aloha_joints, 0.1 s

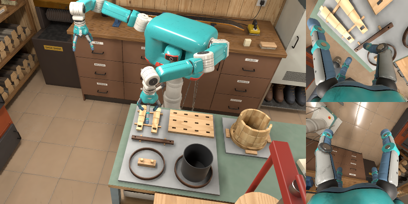R joints 97 86 -73 92 -71 104 -60, 439 -424 291, -1 -1 -100, -1 -100 1, 126, tips 0 -73 123, 72 0 123, 0 72 123, -72 0 123. L joints 105 30 -95 46 -61 90 155, 585 137 197, -6 -4 -100, -50 87 0, 43, tips 0 28 123, 92 0 112, 0 -28 123, -92 0 112. Torso joints 464. Base. Camera 1323 584 1060, -63 -36 -69, -54 84 5
[1.835, 0.516, -1.662, 0.803, -1.058, 1.569, 2.698, 0.34, 0.000, 0.028, 0.123, 0.092, 0.000, 0.112, 0.000, -0.028, 0.123, -0.092, 0.000, 0.112, 1.688, 1.493, -1.281, 1.604, -1.242, 1.822, -1.045, 1.00, 0.000, -0.073, 0.123, 0.072, 0.000, 0.123, 0.000, 0.072, 0.123, -0.072, 0.000, 0.123, 0.464, 0.000, 0.000, 0.000]

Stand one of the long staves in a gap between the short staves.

[1.834, 0.516, -1.662, 0.800, -1.058, 1.569, 2.696, 0.34, 0.000, 0.028, 0.123, 0.096, 0.000, 0.108, 0.000, -0.028, 0.123, -0.096, 0.000, 0.108, 1.687, 1.491, -1.281, 1.602, -1.243, 1.822, -1.045, 1.00, 0.000, -0.073, 0.123, 0.072, 0.000, 0.123, 0.000, 0.072, 0.123, -0.072, 0.000, 0.123, 0.464, -0.003, 0.003, -0.069]
